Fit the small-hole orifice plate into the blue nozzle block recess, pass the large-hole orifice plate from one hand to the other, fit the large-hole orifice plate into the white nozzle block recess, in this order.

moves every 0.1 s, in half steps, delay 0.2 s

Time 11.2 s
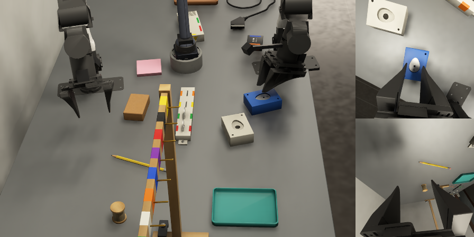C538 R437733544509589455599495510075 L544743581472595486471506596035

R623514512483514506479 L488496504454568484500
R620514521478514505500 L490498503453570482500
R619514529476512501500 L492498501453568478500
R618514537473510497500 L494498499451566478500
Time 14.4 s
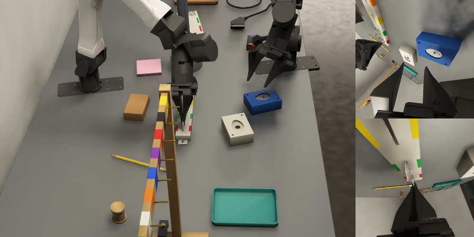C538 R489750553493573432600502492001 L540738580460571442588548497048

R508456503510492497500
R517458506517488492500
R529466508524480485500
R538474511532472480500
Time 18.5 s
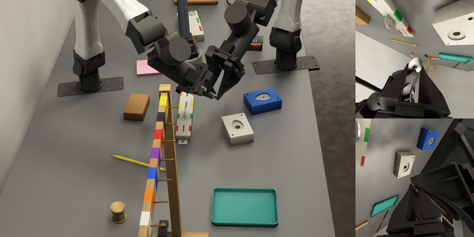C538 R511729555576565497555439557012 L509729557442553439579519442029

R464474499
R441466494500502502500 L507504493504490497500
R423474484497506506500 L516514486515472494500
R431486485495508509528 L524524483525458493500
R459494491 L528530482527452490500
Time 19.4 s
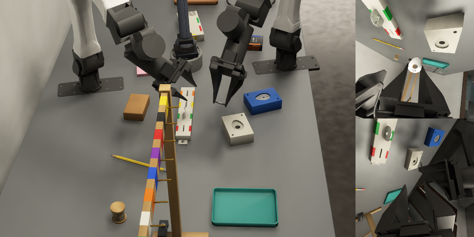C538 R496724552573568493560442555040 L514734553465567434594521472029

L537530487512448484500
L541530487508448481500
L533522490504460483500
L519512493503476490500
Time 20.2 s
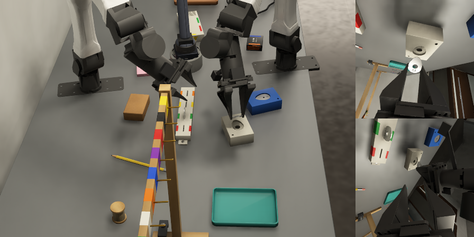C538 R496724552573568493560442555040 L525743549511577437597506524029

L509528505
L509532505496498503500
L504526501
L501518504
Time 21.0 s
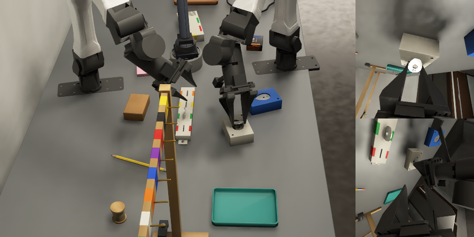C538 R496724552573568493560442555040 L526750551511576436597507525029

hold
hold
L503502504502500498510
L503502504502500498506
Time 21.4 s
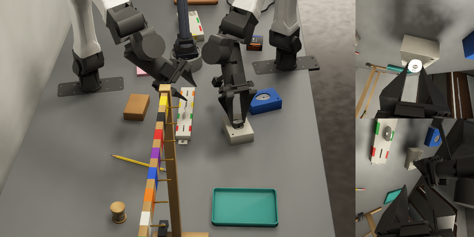C538 R496724552573568493560442555040 L525750552511576436597507525029

hold
L500500502
hold
hold
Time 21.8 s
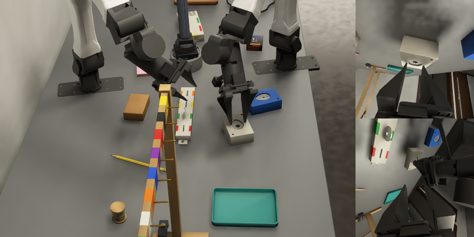C538 R496724552573568493560442555040 L525750552511576436597507525035

hold
L509464505
L516428512500498500540
L529410524
L543416537
L555422553
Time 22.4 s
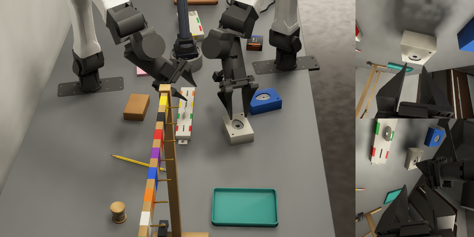C538 R496724552573568493560442555040 L526744553511576436597507525046

L560430559
L544454545
L521480523
hold
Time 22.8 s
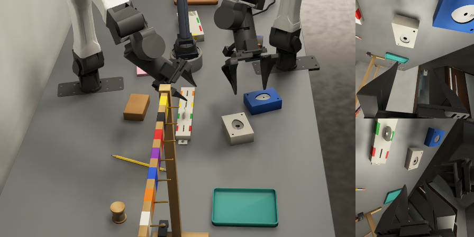C538 R496724552573568493560442555040 L536729561512576436596507526075

hold
hold
hold
hold
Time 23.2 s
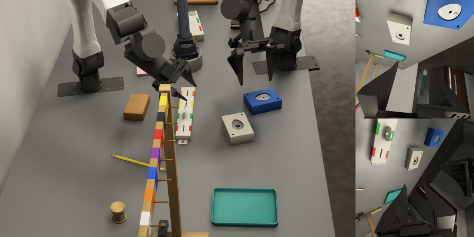C538 R496724552573568493560442555040 L538726564512576436596507526075

hold
hold
hold
hold
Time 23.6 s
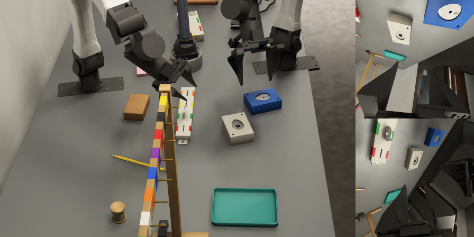C538 R496724552573568493560442555040 L538726564512576436596507526075

hold
hold
hold
hold
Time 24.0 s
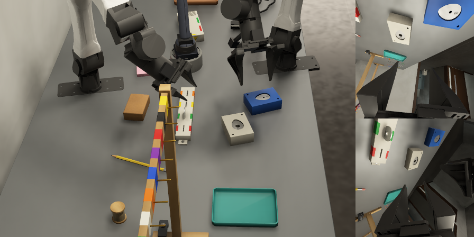C538 R496724552573568493560442555040 L538726564512576436596507526075

done
